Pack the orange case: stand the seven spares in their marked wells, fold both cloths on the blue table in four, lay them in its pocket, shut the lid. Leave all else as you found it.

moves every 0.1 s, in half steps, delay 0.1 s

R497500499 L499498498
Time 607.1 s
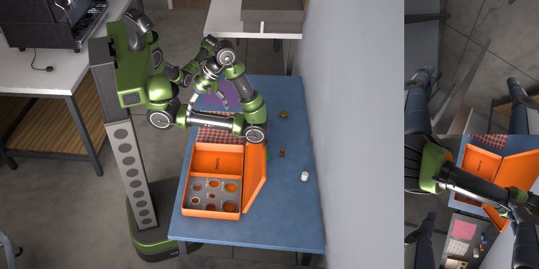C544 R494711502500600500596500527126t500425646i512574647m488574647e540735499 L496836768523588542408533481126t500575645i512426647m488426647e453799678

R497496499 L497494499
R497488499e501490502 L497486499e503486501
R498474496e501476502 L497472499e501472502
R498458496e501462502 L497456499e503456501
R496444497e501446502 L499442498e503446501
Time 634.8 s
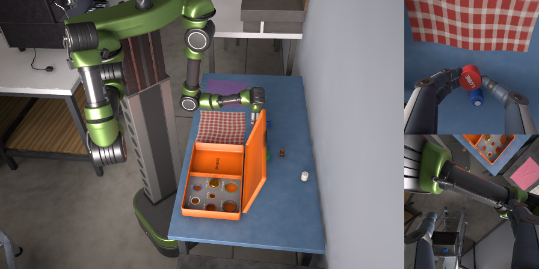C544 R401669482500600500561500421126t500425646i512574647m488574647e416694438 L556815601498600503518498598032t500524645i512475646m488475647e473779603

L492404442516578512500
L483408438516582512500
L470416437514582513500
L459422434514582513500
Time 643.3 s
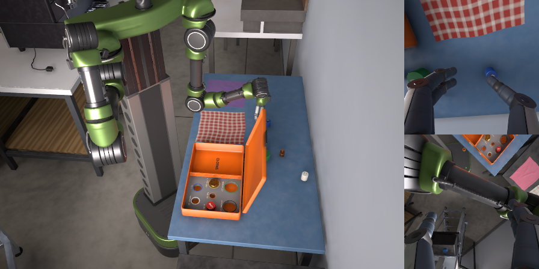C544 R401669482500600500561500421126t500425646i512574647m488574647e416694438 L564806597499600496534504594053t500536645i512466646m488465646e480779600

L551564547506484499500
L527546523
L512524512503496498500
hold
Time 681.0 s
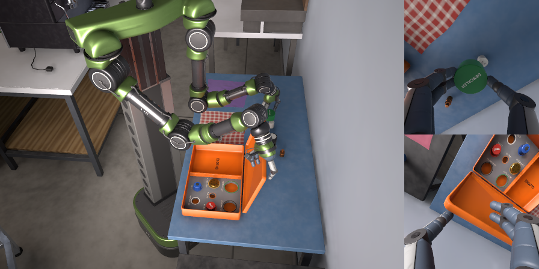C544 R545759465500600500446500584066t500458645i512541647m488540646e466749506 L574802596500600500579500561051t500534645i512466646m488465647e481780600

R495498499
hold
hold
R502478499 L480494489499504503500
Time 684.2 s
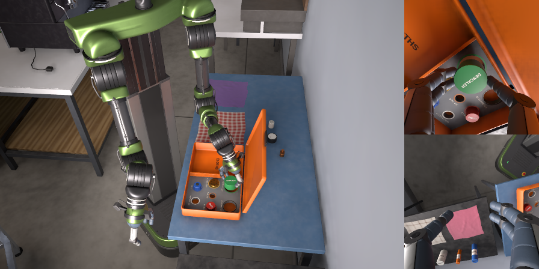C544 R435764405501600500530500595066t500458645i512541647m488540646e418765483 L517817498499600500568500426051t500534645i512466646m488465647e489780594

hold
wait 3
R502496503
R503496505 L502498503
hold
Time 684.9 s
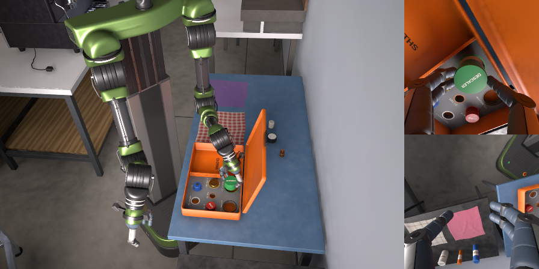C544 R435764405500600500530500595066t500458645i512541647m488540646e418765483 L517818498500600500568500426051t500534645i512466646m488465647e489780594

hold
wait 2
L499500503
L501504502
L502508503
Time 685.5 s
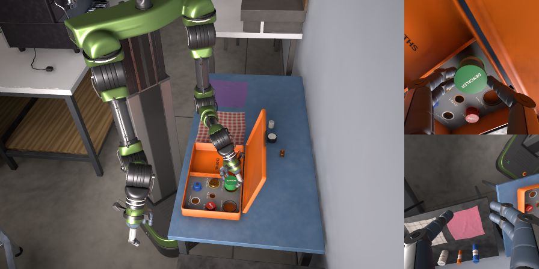C544 R435764405500600500530500595066t500458645i512541647m488540646e418765483 L518818498500600500568500426051t500534645i512466646m488465647e489780594

L502510503
L502512503
L499512503
L499512503
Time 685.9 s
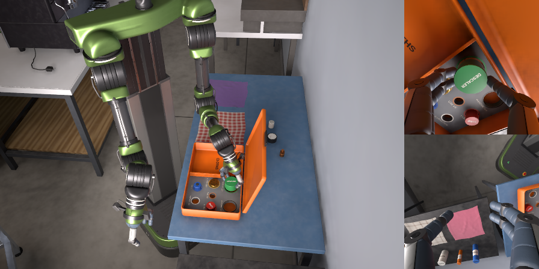C544 R435764405500600500530500595066t500458645i512541647m488540646e418765483 L518820498499600500568500426051t500534645i512466646m488465647e488780595

L499512503
L501512502
L501514502
L499514503
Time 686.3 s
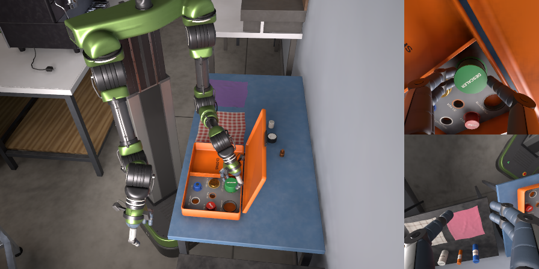C544 R435764405500600500530500595066t500458645i512541647m488540646e418765483 L518822498499600500568500426051t500534645i512466646m488465647e488780595

L499512503
L499510503
hold
hold
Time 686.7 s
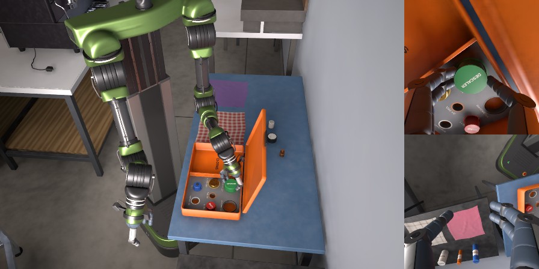C544 R435764405500600500530500595066t500458645i512541647m488540646e418765483 L518824498500600500568500426051t500534645i512466646m488465647e488780595

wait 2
Lt500492499i500507499m500508499
L499500503t500499500i500501500m500501500
Lt500501500i500499500m500499500
Lt500502500i500497500m500497500
L501500502t500503500i500496500m500496500
L501496502t500508500i500493500m500493500
L500478504t500510500i500493500m500493500
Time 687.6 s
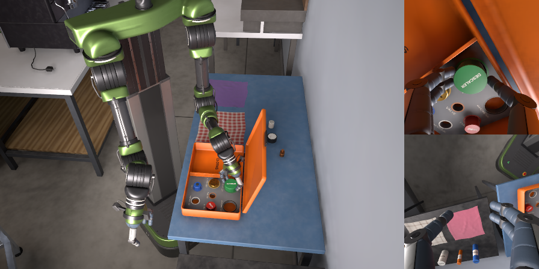C544 R435764405500600500530500595066t500458645i512541647m488540646e418765483 L518824498500600500568500426057t500536645i512462646m488462647e488780595

L500456512500496500500t500511500i500495500m500496500
L500436528501490502500t500510500i500498500
L497428550501482502500t500503500
L492430586500468504500t500499500
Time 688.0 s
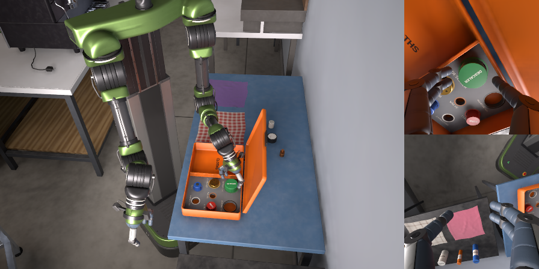C544 R435764405500600500530500595066t500458645i512541647m488540646e418765483 L518816502499600500571501429074t500548645i512457647m488457647e488780597

R500498504 L489436615501456506500t500497500
L489442641502444508500
L494444652502434508500
L501448657507426508500
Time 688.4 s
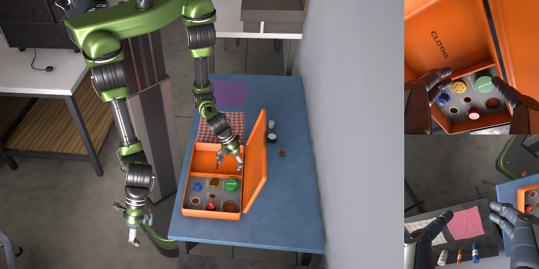C544 R435764405500600500530500595066t500458645i512541647m488540646e418765483 L516806521496600499587504451071t500545645i512457647m488457647e485779610

L509452654511422510500
L524458648515420510500
L542464640518420511500
L561466633518424511500
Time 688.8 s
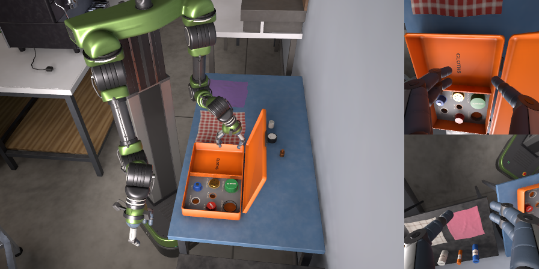C544 R435764405500600500530500595066t500458645i512541647m488540646e418765483 L519799545490599502599510492071t500545645i512457647m488457647e480777619

L577466624517430509500
L586468616513442506500
L593472608508454502500
L599482598503470501500
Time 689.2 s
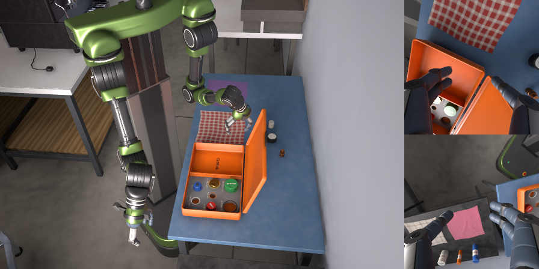C544 R435764405500600500530500595066t500458645i512541647m488540646e418765483 L532794563484599504595514527071t500545645i512457647m488457647e474778614

L603494590496484498500
L616514580493496492500
L627530572491506489500
L637552552493508483500
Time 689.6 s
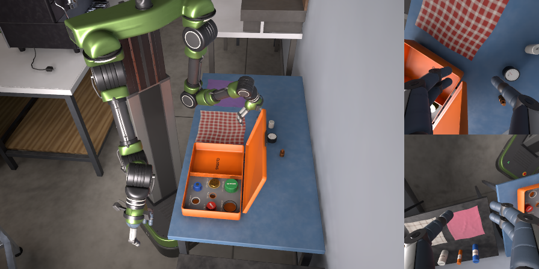C544 R435764405500600500530500595066t500458645i512541647m488540646e418765483 L549795576486599500594514532071t500545645i512457647m488457647e474778606

L640570530495506480500
L631588510501502478500
L615600495502500480500
L583594491504498484500
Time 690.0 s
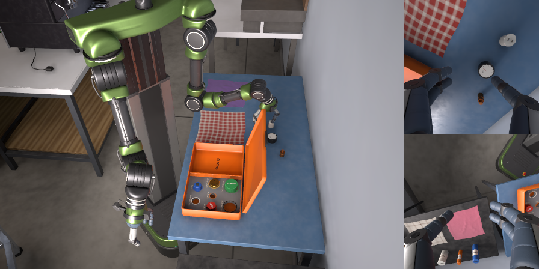C544 R435764405500600500530500595066t500458645i512541647m488540646e418765483 L568805579494600499595506530071t500545645i512457647m488457647e478779602

L552578493
L525552495
hold
hold
